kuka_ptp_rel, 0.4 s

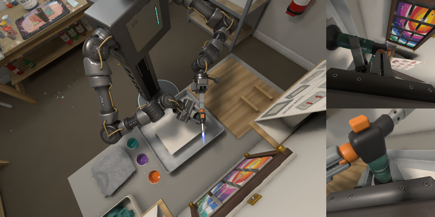R joints 39 41 -52 124 -34 -60 -79, 574 -161 172, 80 30 -52, 19 -95 -25, 38. L joints 60 15 -79 108 -10 -41 -20, 553 -140 253, 57 -78 -27, 18 -20 96, 4. Torso joints 771. Base. Camera 645 -405 915, -33 21 -92, 78 62 -14

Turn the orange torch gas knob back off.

R: PTP_REL {A1 -0.02, A2 -0.03, A3 -0.02, A4 -0.05, A5 0.07, A6 0.00, A7 -0.09}
R: GRIP(0.5)
L: PTP_REL {A1 7.02, A2 0.55, A3 -9.66, A4 0.02, A5 6.02, A6 0.38, A7 -31.92}
L: GRIP(0.0)
